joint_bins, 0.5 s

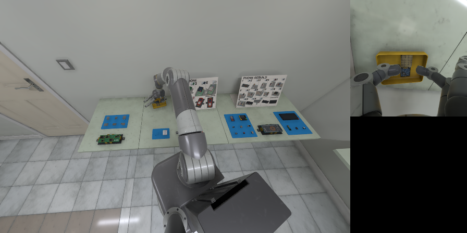R joints 19 69 15 63 -21 54 -104, 766 -92 53, 8 14 -99, 16 97 15, 33, tips 0 -29 158, 30 121 160, 0 27 160, -30 121 160. Torso joints 858. Base. Head -28 55. Camera 4 123 916, 51 -27 -82, -47 -88 0

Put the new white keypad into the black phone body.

124 80 119 218 139 79 176 55 128 128 128 128 130 128 128 128 128 128 129 127 128 128 128 128 128 128
